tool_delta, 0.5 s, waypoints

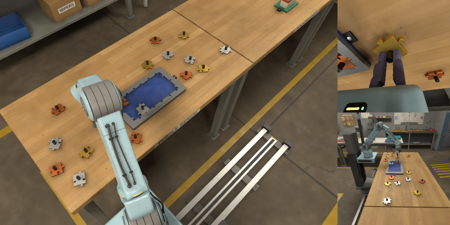R -321 1003 626, 0 100 0, -81 0 -58, 13. Base. Camera 1060, 1 84 55, 100 -1 0

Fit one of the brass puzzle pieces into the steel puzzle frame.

R503461470500501563487
